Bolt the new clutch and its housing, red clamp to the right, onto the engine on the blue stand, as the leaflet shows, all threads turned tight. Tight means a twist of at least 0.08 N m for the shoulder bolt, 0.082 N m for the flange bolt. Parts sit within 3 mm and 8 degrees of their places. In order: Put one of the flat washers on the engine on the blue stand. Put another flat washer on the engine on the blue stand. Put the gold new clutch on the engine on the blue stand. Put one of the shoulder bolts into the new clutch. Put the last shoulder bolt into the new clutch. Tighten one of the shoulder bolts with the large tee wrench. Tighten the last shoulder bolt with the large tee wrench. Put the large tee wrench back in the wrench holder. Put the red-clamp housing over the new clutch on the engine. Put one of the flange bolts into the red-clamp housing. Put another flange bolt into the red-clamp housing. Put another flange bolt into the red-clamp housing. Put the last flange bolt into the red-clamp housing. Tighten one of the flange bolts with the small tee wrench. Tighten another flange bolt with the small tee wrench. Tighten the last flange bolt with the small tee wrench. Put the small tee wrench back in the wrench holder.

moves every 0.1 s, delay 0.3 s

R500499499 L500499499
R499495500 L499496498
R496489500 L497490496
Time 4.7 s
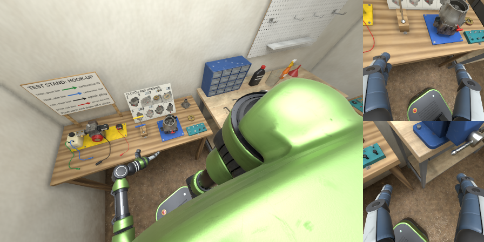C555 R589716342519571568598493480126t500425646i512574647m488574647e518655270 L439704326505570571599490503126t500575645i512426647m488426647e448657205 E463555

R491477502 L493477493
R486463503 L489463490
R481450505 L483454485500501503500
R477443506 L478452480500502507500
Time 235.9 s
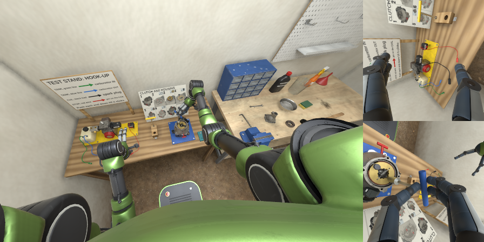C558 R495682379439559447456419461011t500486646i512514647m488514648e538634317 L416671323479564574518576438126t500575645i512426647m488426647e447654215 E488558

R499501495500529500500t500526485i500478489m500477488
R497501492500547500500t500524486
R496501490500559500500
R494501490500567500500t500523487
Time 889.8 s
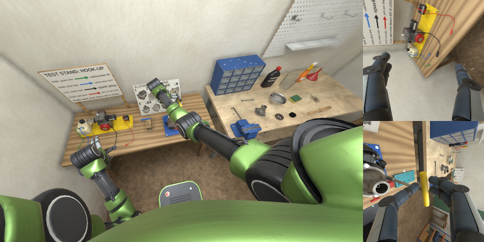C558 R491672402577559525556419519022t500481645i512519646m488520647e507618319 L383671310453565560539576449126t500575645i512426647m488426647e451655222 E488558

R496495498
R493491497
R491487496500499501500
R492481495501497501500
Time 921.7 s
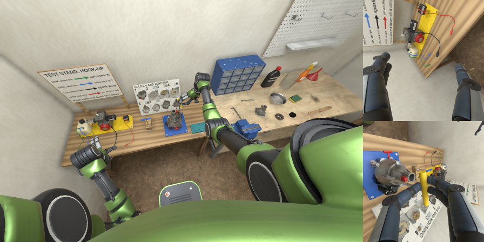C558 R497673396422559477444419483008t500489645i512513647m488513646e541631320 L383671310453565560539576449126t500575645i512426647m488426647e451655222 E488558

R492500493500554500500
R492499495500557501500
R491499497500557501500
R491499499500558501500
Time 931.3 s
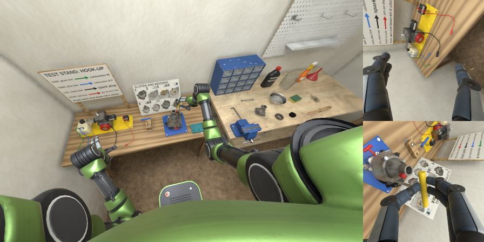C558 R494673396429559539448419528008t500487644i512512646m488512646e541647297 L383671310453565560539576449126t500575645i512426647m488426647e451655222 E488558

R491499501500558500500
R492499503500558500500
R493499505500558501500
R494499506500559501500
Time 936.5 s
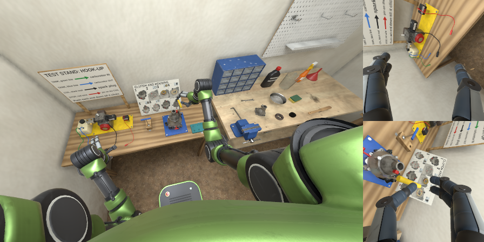C558 R497660395423559525444419519026t500478645i512521646m488521647e543642307 L383671311453565560539576449126t500575645i512426647m488426647e451655222 E488558

R503517503500478500500
R501521500501488500500
R500522499501494499500
R497520498501496499500
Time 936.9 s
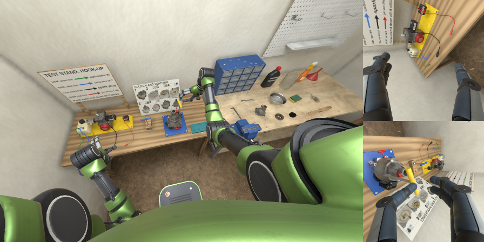C558 R500661397420558483443419489026t500478645i512521646m488521647e543632320 L383671310453565560539576449126t500575645i512426647m488426647e451655222 E488558

R493516497
R491512496
R491508496
R493505497
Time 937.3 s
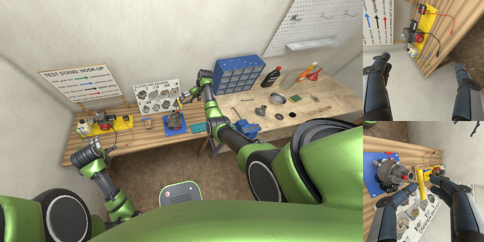C558 R500669398423558474445419482026t500478645i512521646m488521647e542629323 L383671310453565560539576449126t500575645i512426647m488426647e451655222 E488558

hold
hold
hold
hold
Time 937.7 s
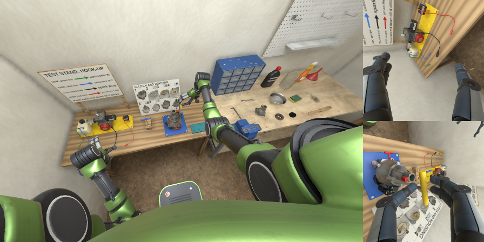C558 R497673397423559474444419481026t500478645i512521646m488521647e541630322 L383671310453565560539576449126t500575645i512426647m488426647e451655222 E488558

Rt500504500i500495500m500494499
hold
Rt500504500m500495500
Rt500504500i500495500m500496500
Rt500504500i500495500m500496500
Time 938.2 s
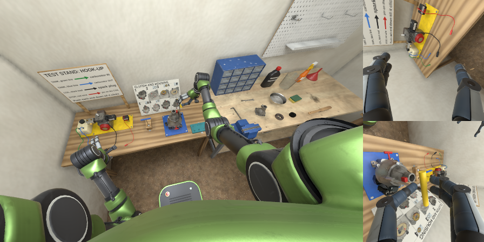C558 R497673397423559474444419481022t500480645i512519646m488519647e541630322 L383671310453565560539576449126t500575645i512426647m488426647e451655222 E488558

Rt500504500m500495500
Rt500504500i500495500m500495500
Rt500504499i500496499m500496499
Rt500514493i500488495m500488495
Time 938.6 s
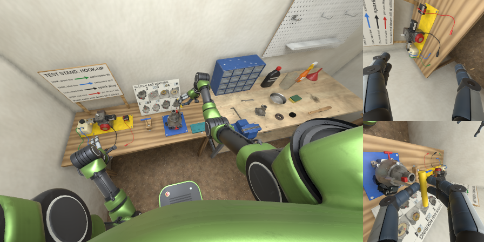C558 R497673397423559474444419481012t500485645i512514647m488514647e541630322 L383671310453565560539576449126t500575645i512426647m488426647e451655222 E488558

Rt500523487i500481490m500481490
R500499498500505500500t500525485i500479489m500479489
R499499496500513500500t500525486i500479490
R498499494500523500500m500479490
R497499492500532500500
R496499492500539500500
R495500493500544501500
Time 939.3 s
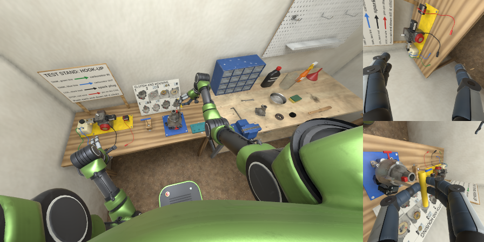C558 R497673396422559478443419484008t500487644i512511646m488512646e541631320 L383671310453565560539576449126t500575645i512426647m488426647e451655222 E488558

R493500494500546501500
R493500495500548501500
R492499496500548500500
R492499497500549500500
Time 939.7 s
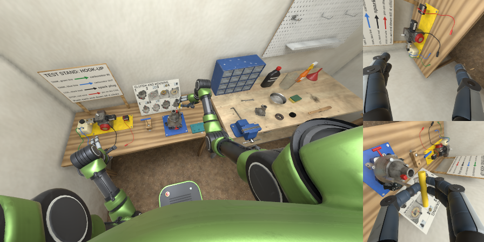C558 R495673395420559512442419509008t500487644i512511646m488512646e542642306 L383671310453565560539576449126t500575645i512426647m488426647e451655222 E488558

R492499499500549500500
R493499500500549501500
R493499501500549501500
R493499502500549501500
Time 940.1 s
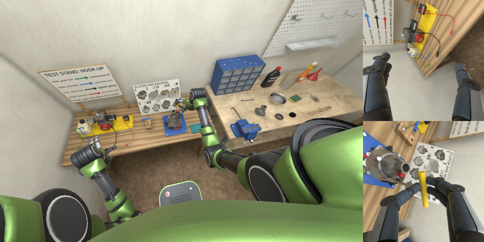C558 R493673396439559553455419538008t500487644i512511646m488512646e540649292 L383671310453565560539576449126t500575645i512426647m488426647e451655222 E488558

R494499503500549500500
R494499504500549500500
R495499504500544500500
R497499503500536500500
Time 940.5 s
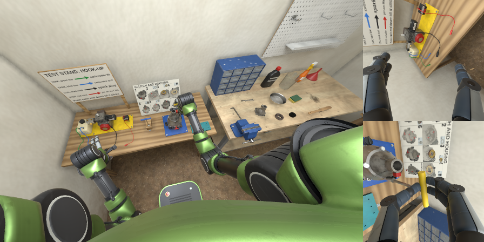C558 R491673397477559578484419557008t500487644i512511646m488512646e535650288 L383671311453565560539576449126t500575645i512426647m488426647e451655222 E488558

R499499502500525500500
R500499500500514501500
hold
hold
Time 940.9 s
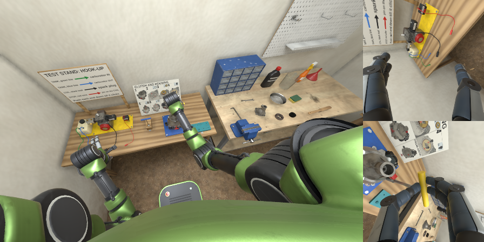C558 R490673399519559579514419557008t500487644i512511646m488512646e527646294 L383671311453565560539576449126t500575645i512426647m488426647e451655222 E488558

hold
hold
R501499500500502500500
R501499500500505500500t500524488m500478489
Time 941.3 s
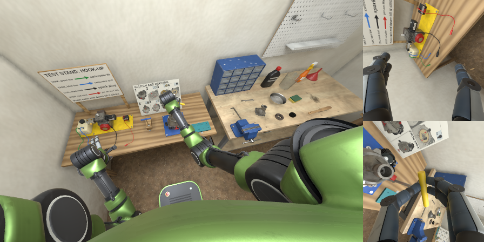C558 R490673399528559576521419555008t500487644i512511646m488512646e525644296 L383671310453565560539576449126t500575645i512426647m488426647e451655222 E488558

R500499501499509501500
R500499501499513501500
R501500502499516501500
R501500503500517501500
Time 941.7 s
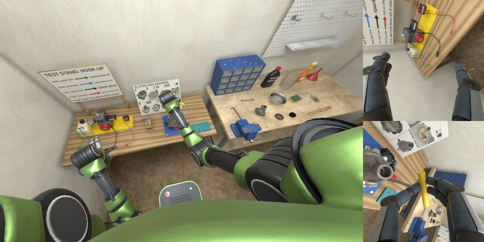C558 R490673399531559575523419555008t500487644i512511646m488512646e524644296 L383671310453565560539576449126t500575645i512426647m488426647e451655222 E488558

R501500503500518501500
R501500502500518501500
R501500502500518501500
R501500502500517500500
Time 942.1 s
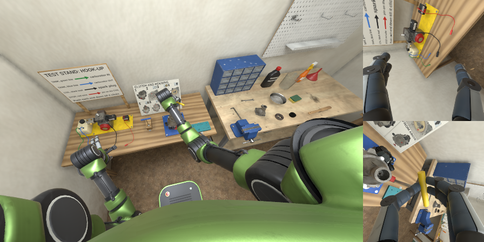C558 R491673400543560567533420550008t500487644i512511646m488512646e521641300 L383671310453565560539576449126t500575645i512426647m488426647e451655222 E488558

R501500502500516500500
R501500501500515500500
R501500501500513501500
R501500501500512501500
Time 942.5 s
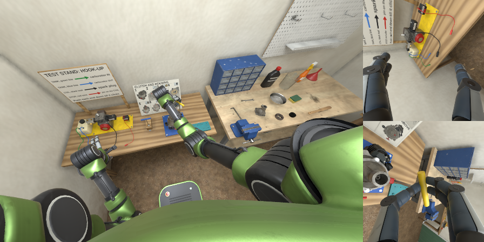C558 R491673401557560556544420541008t500487644i512511646m488512646e516635306 L383671310453565560539576449126t500575645i512426647m488426647e451655222 E488558

R501500501500511501500m500477488
R502500501500510500500
R502500501501509500500
R502500501501507500500
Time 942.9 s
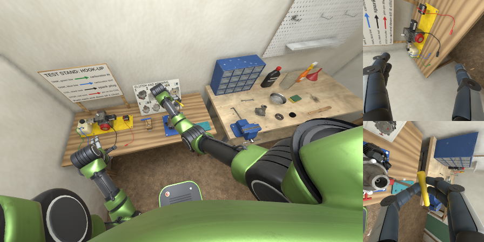C558 R491673401565560547549420535008t500487644i512511646m488513646e513631310 L383671310453565560539576449126t500575645i512426647m488426647e451655222 E488558

R501500500
hold
hold
hold
